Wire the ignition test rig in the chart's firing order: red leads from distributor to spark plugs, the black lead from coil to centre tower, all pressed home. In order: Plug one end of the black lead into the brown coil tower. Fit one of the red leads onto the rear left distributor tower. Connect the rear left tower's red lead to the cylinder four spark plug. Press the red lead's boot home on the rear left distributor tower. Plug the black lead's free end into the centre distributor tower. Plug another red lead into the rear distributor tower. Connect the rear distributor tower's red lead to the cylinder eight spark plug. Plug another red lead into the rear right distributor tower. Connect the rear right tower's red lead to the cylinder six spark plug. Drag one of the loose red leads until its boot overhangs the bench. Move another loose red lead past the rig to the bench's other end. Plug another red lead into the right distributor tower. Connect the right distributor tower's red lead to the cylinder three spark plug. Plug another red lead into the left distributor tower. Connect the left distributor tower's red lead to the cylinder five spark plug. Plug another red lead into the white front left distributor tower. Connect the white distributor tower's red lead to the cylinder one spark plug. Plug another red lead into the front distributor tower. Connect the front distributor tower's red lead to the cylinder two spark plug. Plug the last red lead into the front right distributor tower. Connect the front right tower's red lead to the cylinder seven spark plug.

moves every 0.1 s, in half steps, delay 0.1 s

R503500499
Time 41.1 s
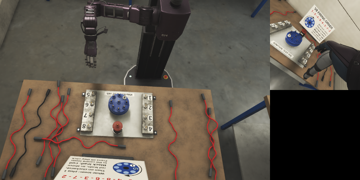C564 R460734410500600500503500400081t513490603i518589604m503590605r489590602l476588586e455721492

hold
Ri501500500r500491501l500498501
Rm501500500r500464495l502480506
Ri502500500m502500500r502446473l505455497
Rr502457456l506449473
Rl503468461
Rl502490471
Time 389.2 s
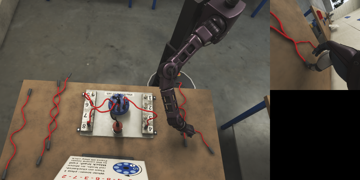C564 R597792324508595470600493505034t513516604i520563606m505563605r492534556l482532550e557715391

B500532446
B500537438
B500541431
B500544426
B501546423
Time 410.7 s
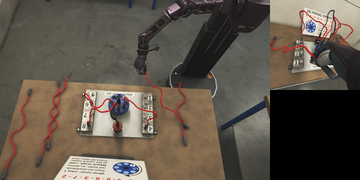C564 R532754402533591477448497415000t513532605i517542604m503541604r492533556l482533550e577681462

hold
hold
hold
hold
hold
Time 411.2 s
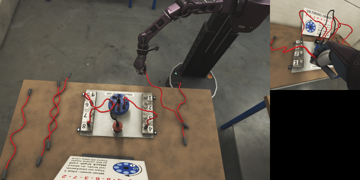C564 R532754403533591477448497415000t513532605i517542604m503541604r492533556l482533550e577681462

R519520511499502502500
R534542522500504500500
R543556531500506500500
R541554530500506500500
R542556528500508500500
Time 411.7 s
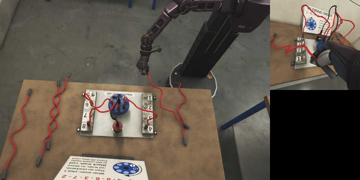C564 R538762407532592476446497416000t513532605i517541604m503541604r492533556l482533550e576680467

R541556525500508500500
R539558524500508500500
R538560522500506500500
R537562519500506500500
R536564518500508500500
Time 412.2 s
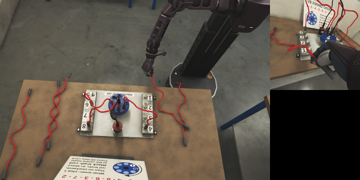C564 R548779413530592474440497420000t513532605i517542604m503541604r492533556l482533550e572691482

R532562517500508500500
R531564518500508500500
R528562521500506500500
R527564528500506500500
R524560535
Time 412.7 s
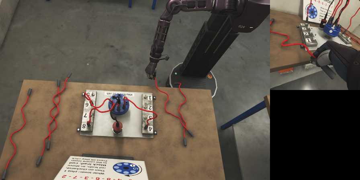C564 R554794417529591472436497424000t513532605i517541604m503541604r492533556l482533550e572706491

R520558544500504500500
R515554544
R515554540
R511538525
R506520511
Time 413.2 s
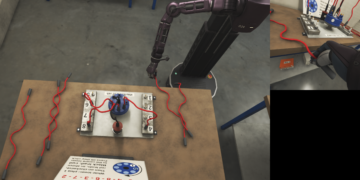C564 R558808427529591471434497425000t513532605i517541604m503541604r492533556l482533550e577721500

R501508503
R500504500
hold
hold
hold
Rt500489500i503517501m501517502
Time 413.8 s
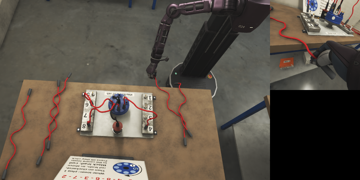C564 R557810427529591471434497425000t513532605i517541604m503541604r492533556l482533550e578723500

Rt500473499i504531501m501528502
Rt500475499i502526501m502525501
Rt500486499i501515500m501515500
Rt500497500
Ri500501500
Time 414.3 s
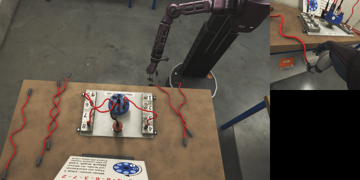C564 R557810427529591471434497425049t513507604i520570605m505569605r492533556l482533550e578723500

R495480506
R484448517
R469434525
R457444531
R454460530e487448490
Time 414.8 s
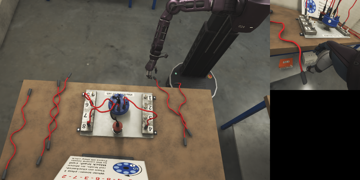C564 R554802430528592471434497425049t513508605i520570605m505570605r492533556l482533550e575715502

R459472528e492464490
R471482520
R484488510
R494494504
R499498502
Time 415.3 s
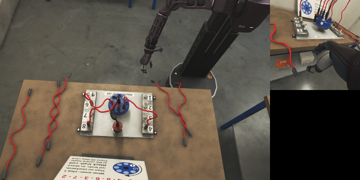C564 R544796436529591471434497425049t513508605i520570605m505570605r492533556l482533550e573706500

R501500498
R503500499
hold
hold
hold
